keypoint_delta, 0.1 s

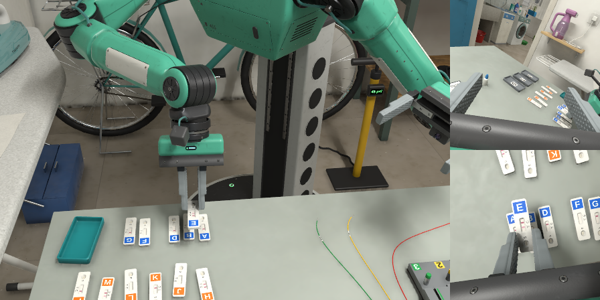R -58 576 662, 1 94 -35, -100 -1 -6, 19. L 281 397 595, -80 7 -60, -60 -20 77, 110. Camera 1437, 0 57 82, 100 0 0

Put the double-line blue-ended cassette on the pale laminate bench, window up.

R547511506498499499507499497 L500500500500500500500500500
